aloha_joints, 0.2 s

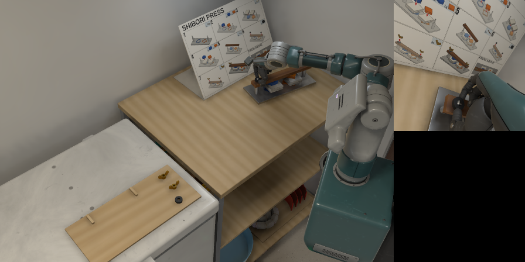R joints 89 97 -96 94 57 -61 62, 429 -625 69, 2 0 -100, 58 -81 1, 10, tips 17 29 106, 18 63 108, 6 44 66, -10 41 59, -22 41 53. Torso joints 657. Base. Camera 117 753 1179, 27 -66 -70, -92 -38 0
[1.549, 1.699, -1.674, 1.636, 1.001, -1.058, 1.078, 0.10, 0.017, 0.029, 0.106, 0.018, 0.063, 0.108, 0.006, 0.044, 0.066, -0.010, 0.041, 0.059, -0.022, 0.041, 0.053, 0.657, 0.000, 0.000, 0.000]

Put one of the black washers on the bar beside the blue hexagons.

[1.546, 1.697, -1.677, 1.633, 1.000, -1.054, 1.080, 0.08, 0.017, 0.030, 0.105, 0.019, 0.060, 0.106, 0.006, 0.044, 0.066, -0.010, 0.041, 0.059, -0.021, 0.041, 0.053, 0.657, 0.000, 0.000, 0.000]
